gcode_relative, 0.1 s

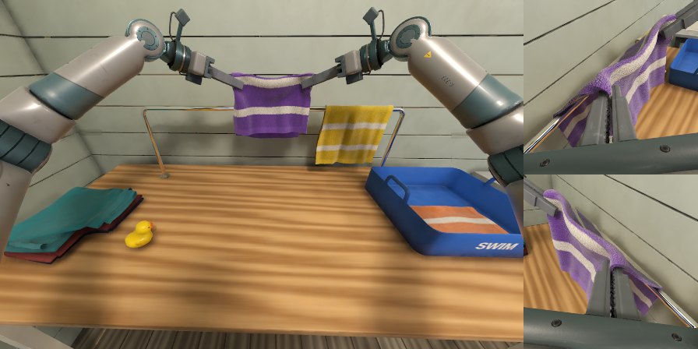R 789 -148 456, 59 71 -38, 77 -63 0, 3. L 791 76 454, 55 -74 -39, -80 -60 -1, 5. Base. Head 0 32. Camera 146 0 510, 85 0 -53, 0 -100 0

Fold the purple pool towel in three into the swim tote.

T1 G91 G1 X-4.5 Y-0.4 Z14.0 A0.4 B0.0 C0.4 S0.3
T2 G91 G1 X-4.8 Y0.0 Z14.4 A-0.3 B-0.3 C-0.6 S4.1
